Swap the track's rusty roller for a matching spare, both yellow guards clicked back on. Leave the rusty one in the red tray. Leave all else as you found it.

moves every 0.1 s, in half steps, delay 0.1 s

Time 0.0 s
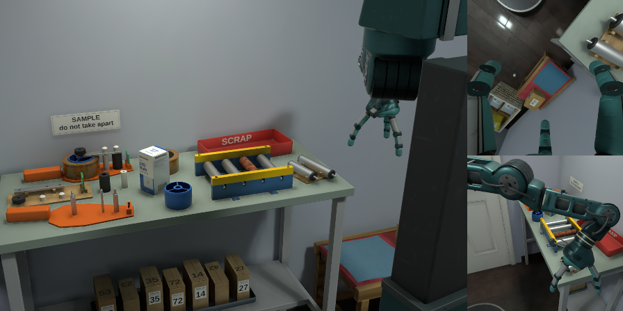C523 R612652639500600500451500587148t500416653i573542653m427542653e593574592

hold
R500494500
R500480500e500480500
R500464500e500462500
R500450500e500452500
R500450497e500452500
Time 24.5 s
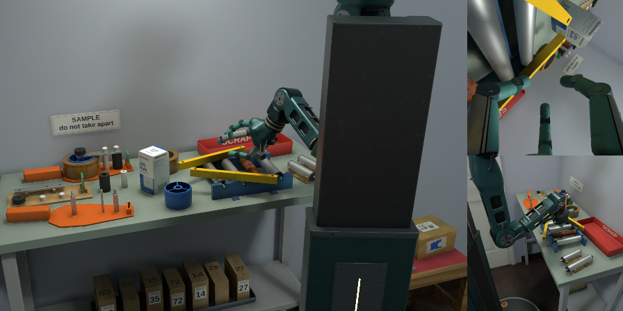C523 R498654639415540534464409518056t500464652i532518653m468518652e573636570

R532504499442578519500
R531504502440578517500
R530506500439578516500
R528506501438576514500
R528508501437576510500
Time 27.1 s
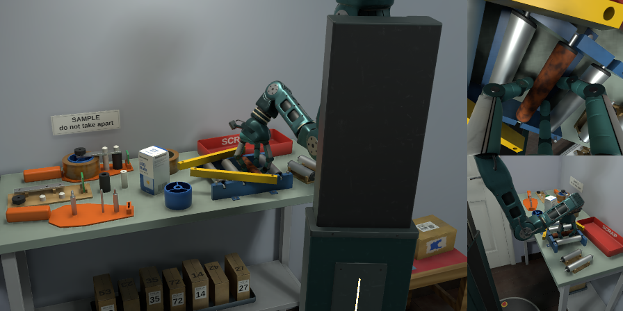C523 R518675640500600500594500534043t500470653i526515653m474515653e564633589

Rt500520496i489494499m510494499
Rt500524493i487492497m513492497
Rt500529488i485491496m514492496
Rt500532485i482490492m517490493
Ri482489492m518489492
Rt500532484
hold
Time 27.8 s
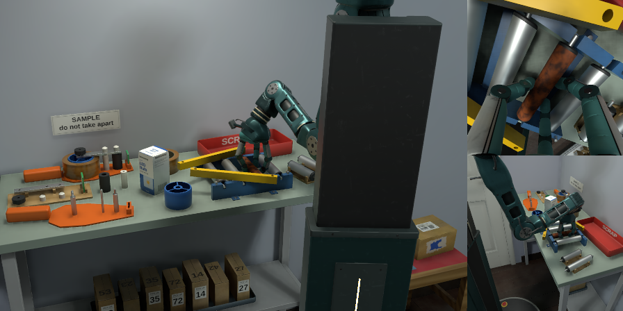C523 R518674640500600500594500534037t500473656i523513655m477513655e563633589

hold
R503498500
R503490500
R502476503
R502460506500504500500
R504444519500514500500
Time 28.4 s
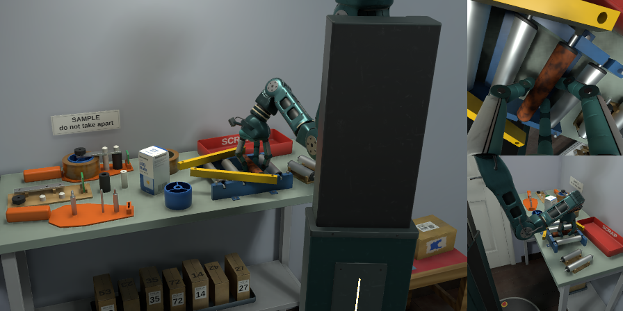C523 R518671640500600500594500534037t500473656i523513655m477513655e563633589

R503438538500528500500
R502446569503550500500
R501460594500568500500
R505478616500582500500
R505492626500588500500
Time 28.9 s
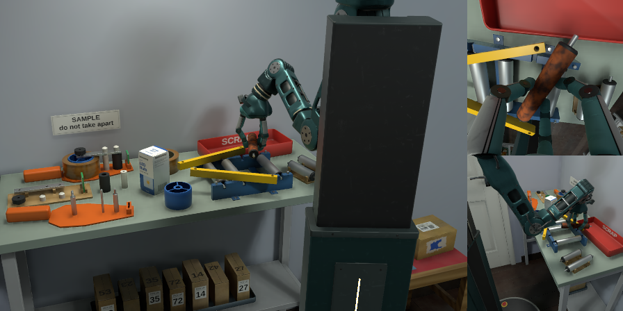C523 R519658656500600500600500493037t500473656i523513655m477513655e560630599

R506500628502590499500
R507502625503588500500
R504512612503578500500
R504522595503564500500
R502526563503542498500
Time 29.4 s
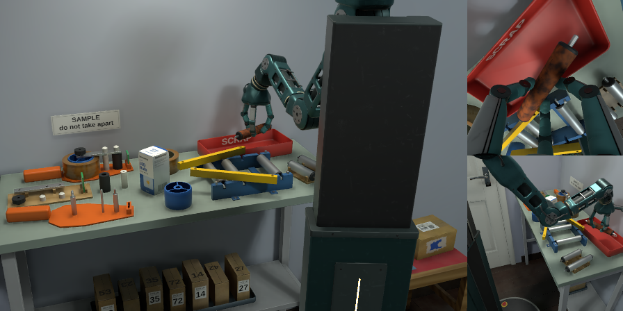C523 R520660687500600499567499426037t500473656i523513655m477513655e556621615

R502524533503524498500
R501516512503510500500
hold
hold
hold
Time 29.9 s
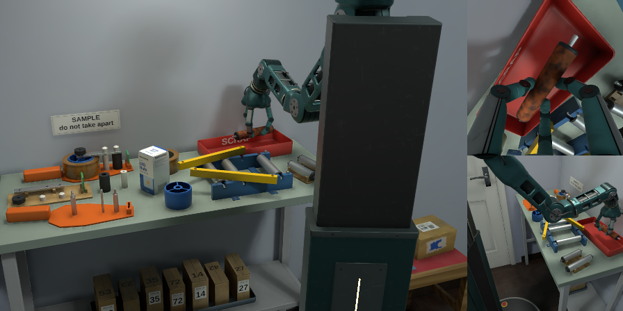C523 R520664694500600500555500416037t500473656i523513655m477513655e554617619

R500508500
R500518500500500497500
R500530500
R499536498
R499540498
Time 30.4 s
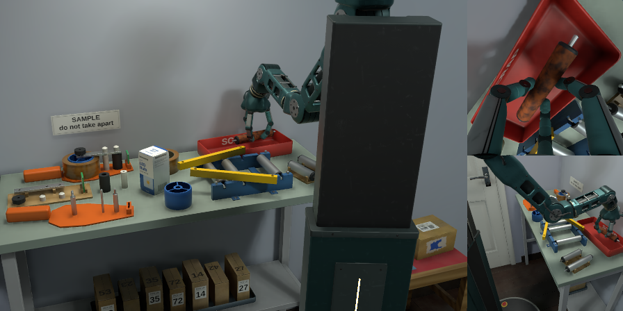C523 R520668695501600500555500416037t500473656i523513655m477513655e554617619

R500538500
R500532500
R500524500
R500514500
R500508500
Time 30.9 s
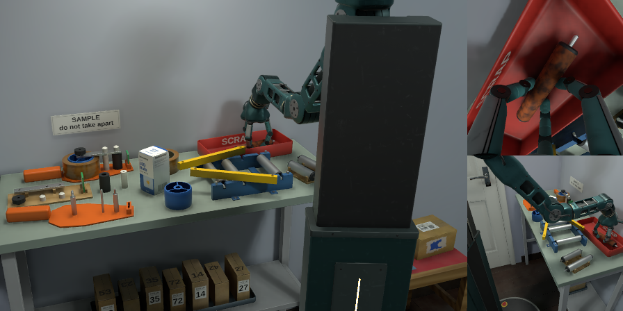C523 R520678694501600500555500416037t500473656i523513655m477513655e554618618

hold
hold
R502502499t500506497i496498498m504498498
Rt500502499i499499499m501499499
Rt500501500i501500500m499500500
Rt500501500
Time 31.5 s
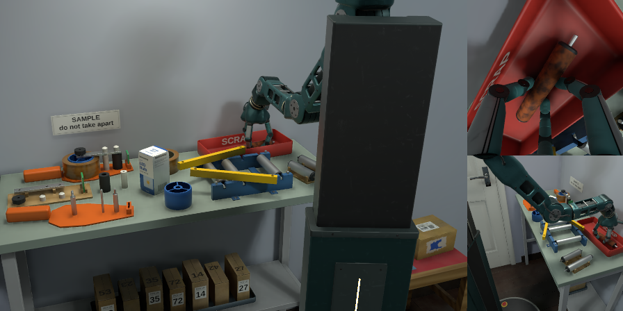C523 R520678695501600500555500416039t500471656i523514655m477513654e554618618

Rt500500499i502501500m498501500
Rt500499499i502501500m498501500
R500496500t500496498i504503499m495503499
R500486500t500494497i507504498m492504498
R502468499500496500500t500492497i508504498m492505498
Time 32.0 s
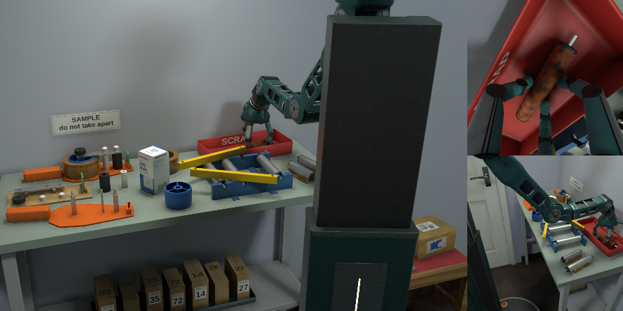C523 R520678694501600500555500416044t500468655i526515655m474515654e554618618

R507452492500494500500t500496498i504503499m496502499
R523442480500486500500t500499500
R541440464500480500500t500502500
R562450443500472500500
R582468426497468500500i499500500
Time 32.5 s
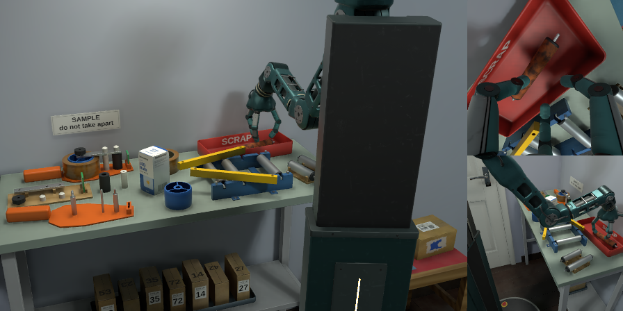C523 R526664689501600501564501423057t500463653i532518653m468518652e557621615

R594486415497468500500
R598498411497468500500
R597506409497470500500
R597512412497474500500
R589520418498476501500
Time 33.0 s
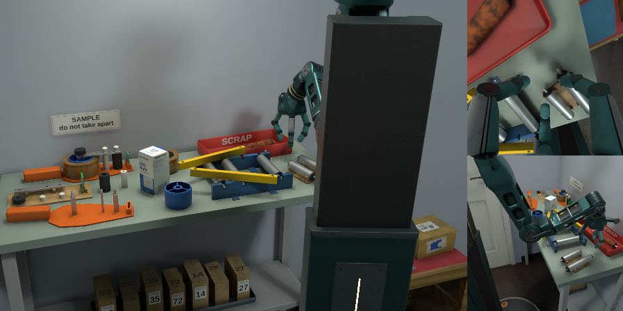C523 R548662669500600501582500442056t500464653i531518653m468518652e570631598

R579524428498480501500
R556524448497486500500
R536520468497490500500
R516510485
R505504496
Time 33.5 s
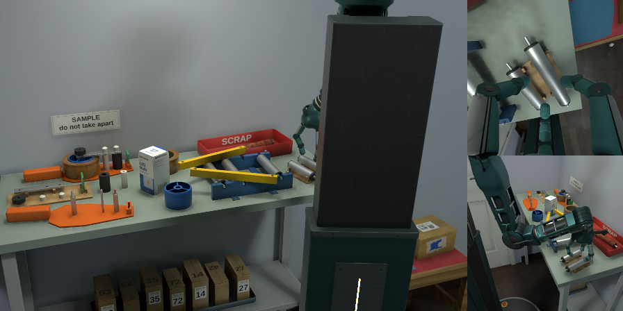C523 R566667652499600500590501456056t500464653i531518653m468518652e575635584

hold
hold
R500508500
R500518500
R500530500502500499500
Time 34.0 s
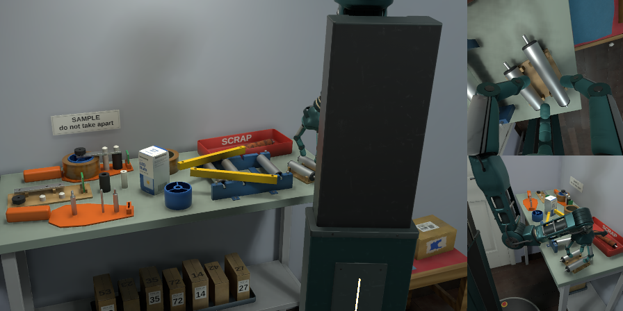C523 R566668652500600500590500456056t500464653i531518653m468518652e575635584

R500538500
R499536498
R499530498501500502500
R500520500
R500512500
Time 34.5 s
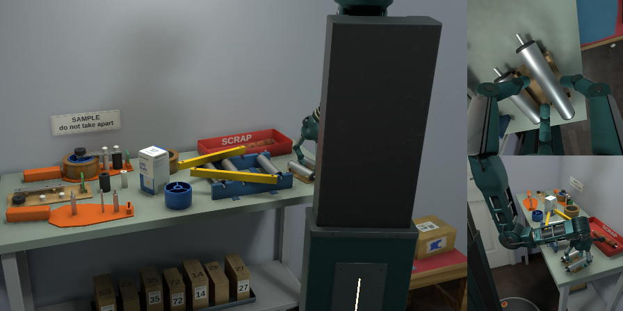C523 R566676652500600501590501456056t500464653i531518653m468518652e575635581

hold
hold
hold
Rt500511500i489494501m503498500
Rm511494501
Ri489493500
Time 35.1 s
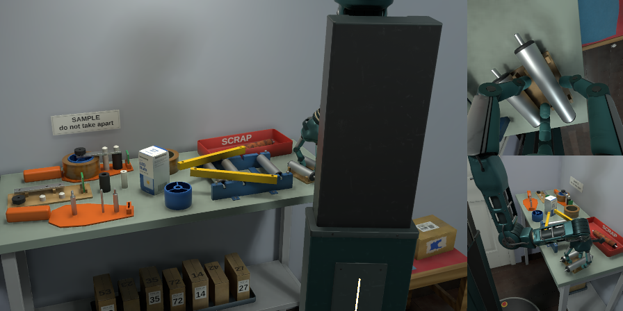C523 R566678652499600501590501456049t500469653i528516654m470517652e575635580

Rt500504500i487492498m508495500
Rt500505499i485492496
Rt500507498
Rt500509497m504498499
Rt500510496m504498499
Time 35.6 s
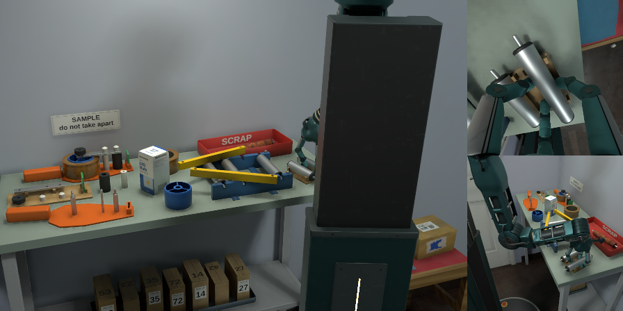C523 R566678652499600501590501456039t500473653i525514655m476514654e575635580

Rt500511495m504498499
R500502500t500512494m504499499
hold
hold
R500494500t500499501
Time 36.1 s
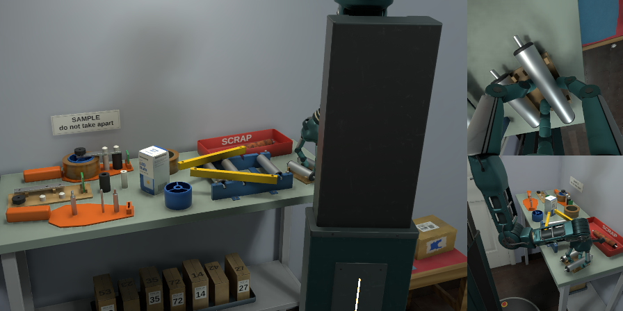C523 R566678652499600501590501456037t500475651i525515656m476514654e575635580

R499486498500502500500t500498502
R489466498500506503500t500498503
R475448494501508504500t500501502
R449436486500512507500t500503500
R424436479500514510500t500505498
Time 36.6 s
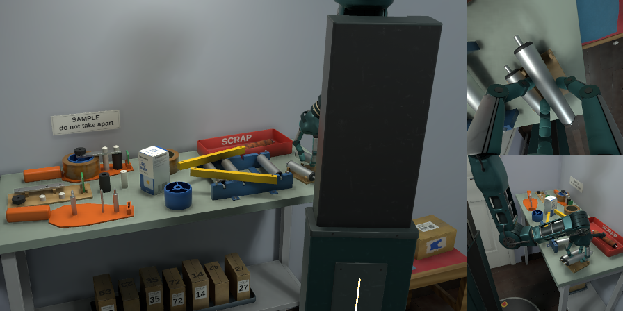C523 R563670651497600501588503452039t500473655i525514656m477514654e575635580

R400448473497512512500
R384466469494510512500
R378486467494510512500
R378500467492510513500
R384514469491510512500
